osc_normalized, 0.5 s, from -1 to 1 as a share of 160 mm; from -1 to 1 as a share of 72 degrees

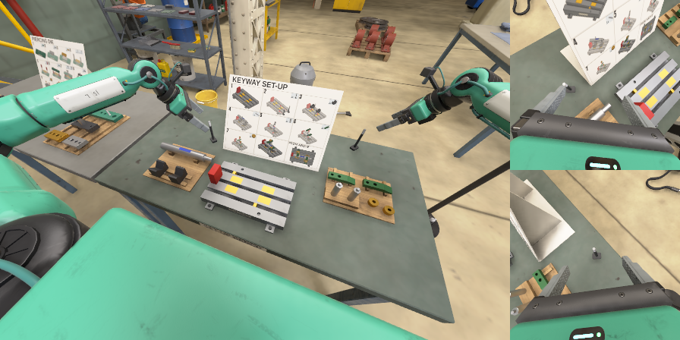R 804 -230 176, 28 49 -83, 87 -50 0, 102. L 572 409 179, 37 -42 -83, -74 -67 1, 110. Base. Camera 126 29 565, 59 23 -78, 36 -93 0

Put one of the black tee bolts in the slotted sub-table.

[0.047, 0.070, -0.272, -0.001, 0.001, -0.001, -0.10, 0.000, 0.000, 0.000, 0.000, 0.000, 0.000, -1.00, 0.000, 0.000, 0.000]
